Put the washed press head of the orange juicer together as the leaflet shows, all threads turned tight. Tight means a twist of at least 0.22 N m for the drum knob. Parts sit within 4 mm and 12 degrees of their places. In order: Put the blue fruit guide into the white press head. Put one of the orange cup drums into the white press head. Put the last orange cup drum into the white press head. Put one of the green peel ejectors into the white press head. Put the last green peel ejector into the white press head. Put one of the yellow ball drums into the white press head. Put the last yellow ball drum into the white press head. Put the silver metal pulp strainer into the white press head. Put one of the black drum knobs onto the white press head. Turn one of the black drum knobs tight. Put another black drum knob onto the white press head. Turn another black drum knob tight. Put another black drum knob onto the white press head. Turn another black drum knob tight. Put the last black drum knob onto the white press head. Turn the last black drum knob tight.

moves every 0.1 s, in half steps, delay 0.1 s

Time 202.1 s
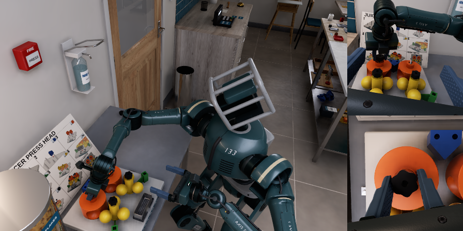C538 R426734411464593507520501598035e462690480 L496694403410508543544507590110e598705328

R501502501503540500500
R503502500503526500500
R503502500503512500500
hold
R503502500501502499500
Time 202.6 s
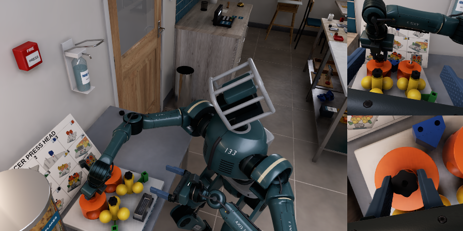C538 R426734412467593516544500590035e464690475 L496694403410508543544507590110e598705328

hold
hold
R501502499501500499511
hold
hold
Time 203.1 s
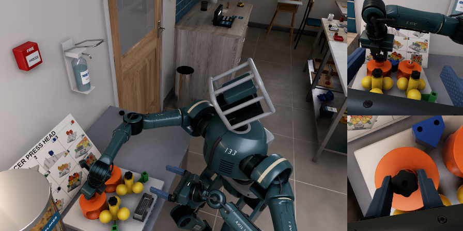C538 R426735411467593516545500589041e464690475 L496694403410508543544507590110e598705328

hold
R500500500500492500500
R498502496498454496500
R497502494498414490500e485494554
R500502494500394489500
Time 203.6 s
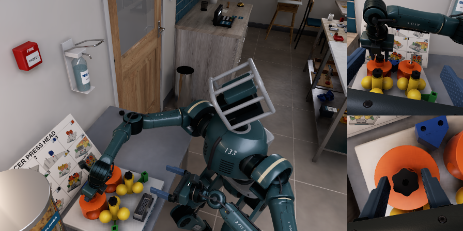C538 R426735411466594509523500597046e462690481 L496694403410508543544507590110e598705328

R501502493501390487500
R504504493504388487500
R504502493505388489500
R504500496505388489500
R506502497507388490500
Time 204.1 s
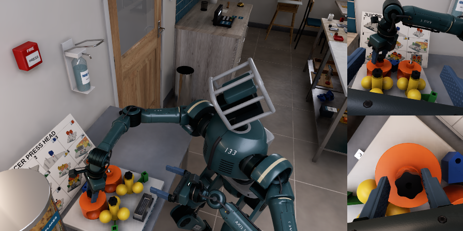C538 R427735409481596482429499570046e461692490 L496694403410508543544507590110e598705328

R506502500508390494500
R507500501510388495500
R506500503508388497500
R504500504508388497500
R502500504508388500500
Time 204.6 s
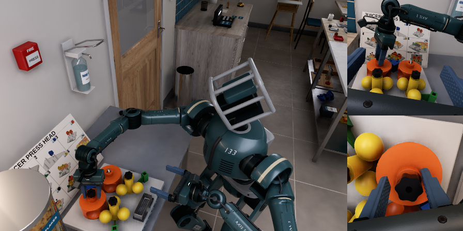C538 R428735409504598482403500476046e462692484 L496694403410508543544507590110e598705328

R500498506509388503500
R500498506507388504500
R499500504504388504500
R497500506503388506500
R496500504502388507500
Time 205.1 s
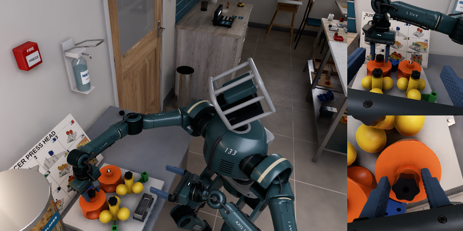C538 R428735411510599497471500404046e464690474 L496694403410508543544507590110e598705328

R494500503499390507500
R496500502497390506500
R496500502496388504500
R497500500494396503460
R497500500497434503460
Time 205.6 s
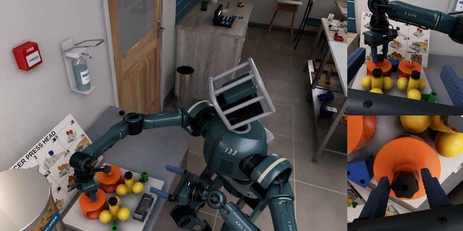C538 R427735411501600501566500425046e464690476 L496694403410508543544507590110e598705328

R499500499499476501460
R500500500500496500464
R499500501500508500500
R500500500499550501500
R500500500500596503500
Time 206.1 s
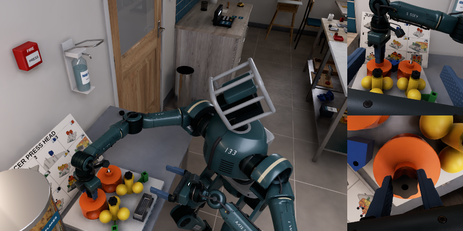C538 R427735411500600500576500435035e463690476 L496694403410508543544507590110e598705328

R499500501500618503500
R499500501502620504500
R499500501502620504500
R499500501502620504500
R499500501502622504500
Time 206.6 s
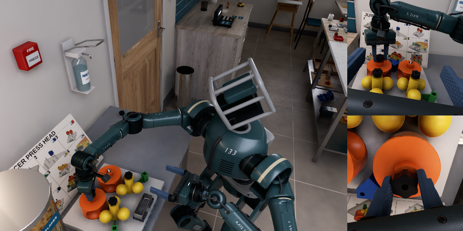C538 R427735411500600499480499402035e463690476 L496694403410508543544507590110e598705328

R499500501502622504500
R499500501502622504500
R499500501502622504500
R499500501502620504500
R499500501500620506500
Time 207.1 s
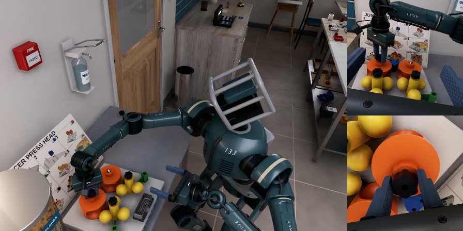C538 R427735411501600500403501476034e463691476 L496694403410508543544507590110e598705328

R499500501502622507500
R499500501503622506500
R499500501503622506500
R499500501503620506500
R499500501503620506500
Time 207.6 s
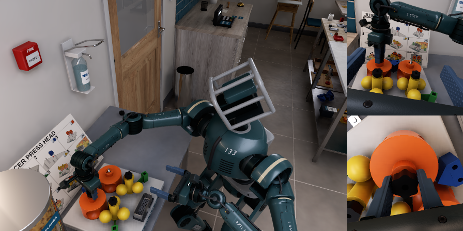C538 R427735411501600499436501577034e463691476 L496694403410508543544507590110e598705328

R499500501503622506500
R499500501504622504500
R499500501504622504500
R499500501504622504500
R499500501503620503500
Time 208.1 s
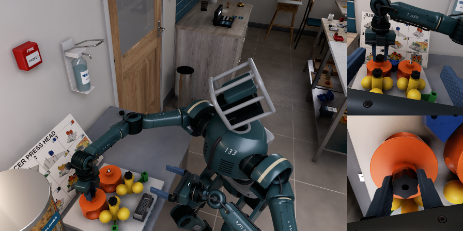C538 R427735411500600499541501591034e463691477 L496694403410508543544507590110e598705328

R499500501503622503500
R499500501503620503500e501492493
R500500500502622504500
R499500501502614504500
R499500501502572504500
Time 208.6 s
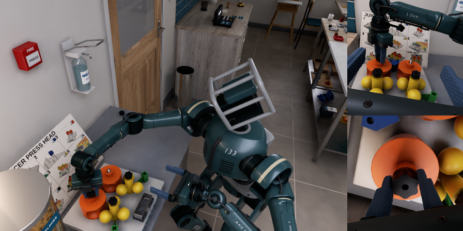C538 R427736411501600500600499504034e463691476 L496694403410508543544507590110e598705328

R499500501502528504500
hold
R499500501501500501500
hold
hold
R499500501501500501512
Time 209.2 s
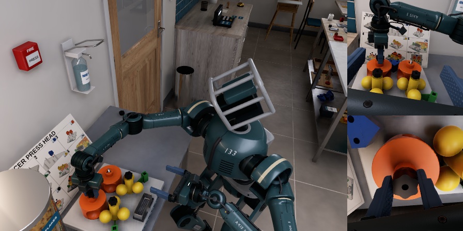C538 R427736411501600500598499482034e463691476 L496694403410508543544507590110e598705328

hold
hold
R501498499
R501498499500490500500
R501500499500450500500
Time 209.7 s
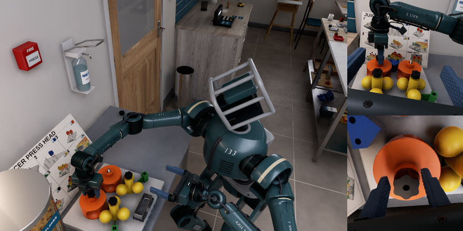C538 R427735411500600500598500483046e463691476 L496694403410508543544507590110e598705328

R500500500500406497500
R500500500500384497500
R500500500500380497500
R500500500500380497500
R499500499498382496500
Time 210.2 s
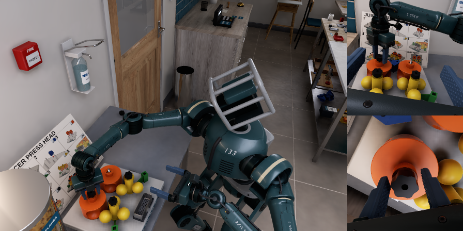C538 R427736411499600500574500567046e463691476 L496694403410508543544507590110e598705328

R500500500500382494500
R500500500500378497500
R500498500500378497500
R500498500500380497500
R500500500500382497500
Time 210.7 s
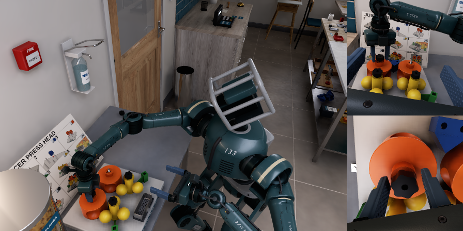C538 R427735411500600500474500596046e463690476 L496694403410508543544507590110e598705328

R500500500500378497500
R500500500500378497500
R500500500498380496500
R500500500500380494500
R500500500501380496500
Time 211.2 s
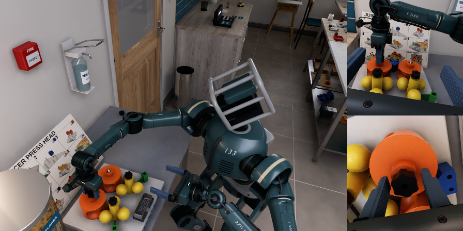C538 R427735411500600500402500519046e463690476 L496694403410508543544507590110e598705328

R501500499500380497500
R500500500500380497500
R499500501500380497500
R500500500500380497500
R500500500498380496500
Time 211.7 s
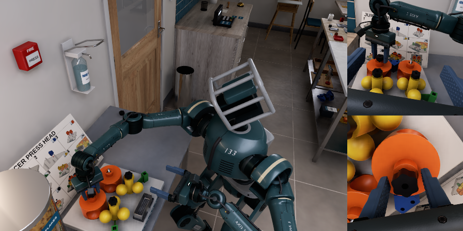C538 R427735411499600500440500420046e463690476 L496694403410508543544507590110e598705328

R500500500500380494500
R500500500501380496500
R500500500500380497500
R500500500500380497500
R500500500500388497460
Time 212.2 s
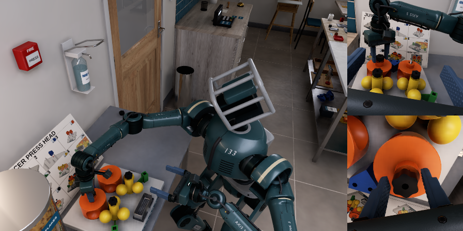C538 R427735411500600500544500410046e463690476 L496694403410508543544507590110e598705328

R500500500500430497460
R500500500500474500460
hold
R499500501500508500500
R499500501501550501500
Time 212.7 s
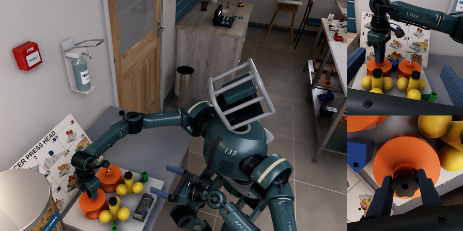C538 R427735411500600500577500437034e463690476 L496694403410508543544507590110e598705328

R499500501500596503500
R499500501502616504500
R499500501502620504500
R499500501503620506500
R499500501503622506500
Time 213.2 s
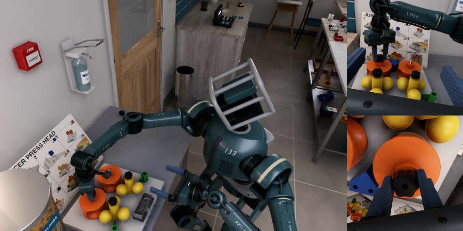C538 R427735411501600499498499400034e463690477 L496694403410508543544507590110e598705328

R499500501503622506500
R499500501502620504500
R499500501502620504500
R499500501502622504500
R499500501502622504500
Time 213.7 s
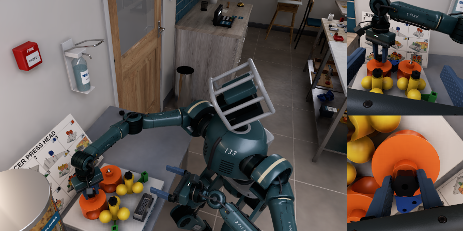C538 R427735411500600500409500458034e463691476 L496694403410508543544507590110e598705328

R499500501502622504500
R499500501502620507500
R499500501502622507500
R499500501503620506500
R499500501503620506500
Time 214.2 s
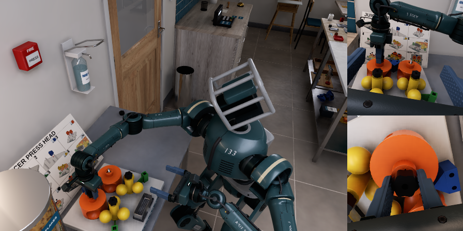C538 R427735411501600499423501563034e463691476 L496694403410508543544507590110e598705328

R499500501503622506500
R499500501503622506500
R499500501504622504500
R499500501504622504500
R499500501504622504500
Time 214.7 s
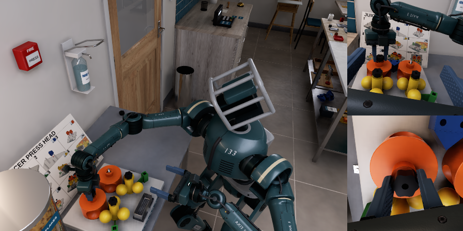C538 R427735411501600498523502597034e463691477 L496694403410508543544507590110e598705328

R499500501504622504500
R499500501504620504500
R499500501503620503500e501492496
R499500501502620504500
R499500501502612504500
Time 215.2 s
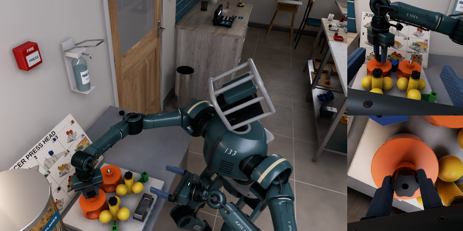C538 R427735411501600499598500522034e463691476 L496694403410508543544507590110e598705328

R499500501503572503500
hold
hold
hold
R499500501501500501512
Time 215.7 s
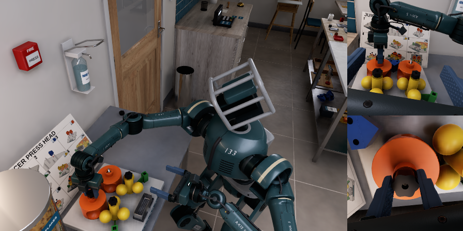C538 R427735411501600500598499479034e463691476 L496694403410508543544507590110e598705328

hold
hold
hold
R501500499500474500500
R501500499500426500500
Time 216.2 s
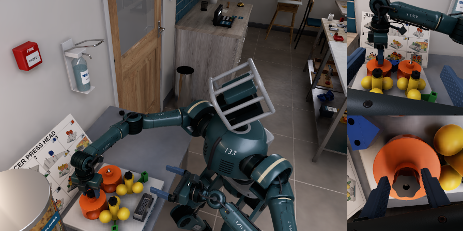C538 R427736411500600500599500486046e463691476 L496694403410508543544507590110e598705328

R500500500500392497500
R500498500500380497500
R500498500500380497500
R500500500500380497500
R500500500500378497500
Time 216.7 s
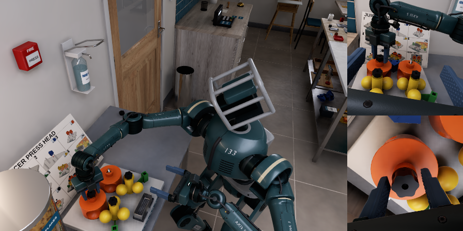C538 R427735411500600500561500580046e463690476 L496694403410508543544507590110e598705328

R500500500498380496500
R500500500500380494500
R500500500501380496500
R501500499500378497500
R500500500500380497500
